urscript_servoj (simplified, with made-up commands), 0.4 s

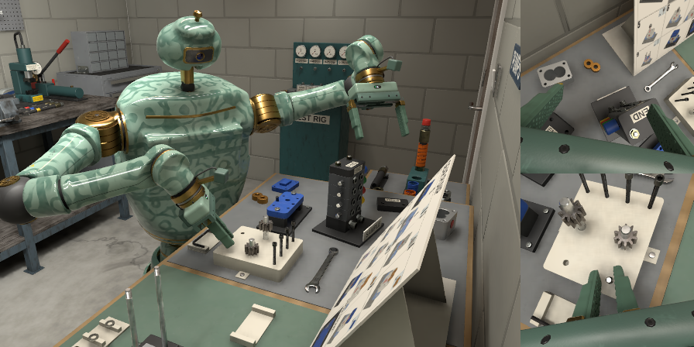R joints 91 43 -74 121 102 -79 -148, 490 -55 51, 21 52 -83, 93 -37 0, 18. L joints 141 74 -94 114 -115 100 -2, 520 341 244, 56 -14 -82, -23 -97 1, 110. Torso joints 206. Base. Camera 1229 -371 506, -82 44 -35, 48 88 0
right: servoj([1.5914, 0.7469, -1.2908, 2.1180, 1.7867, -1.3795, -2.5898])
right: rq_move(213)
left: servoj([2.4637, 1.2922, -1.6354, 1.9970, -2.0032, 1.7454, -0.0296])
left: rq_move(0)
set_torso([0.206])
set_base([0.000, 0.000, 0.0000])

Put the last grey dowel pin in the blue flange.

right: servoj([1.5899, 0.7487, -1.2903, 2.1168, 1.7876, -1.3786, -2.5933])
right: rq_move(255)
set_base([0.000, 0.000, -0.0001])
